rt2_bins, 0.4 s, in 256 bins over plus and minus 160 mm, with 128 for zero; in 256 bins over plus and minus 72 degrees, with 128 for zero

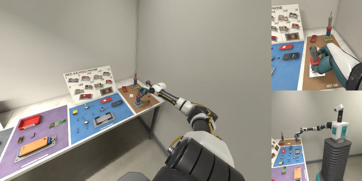R 512 -538 110, 35 53 -77, 83 -56 0, 22, tips 15 21 124, 15 72 125, 7 44 69, -10 40 61, -20 39 55. Base. Head -43 35. Camera 74 -67 638, 57 -56 -59, -69 -73 2

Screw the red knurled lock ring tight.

0 127 129 128 128 128 95 237 128 128 128 128 128 128 128 128 125 128 128 126 127 128 126 128 128 128 128 128
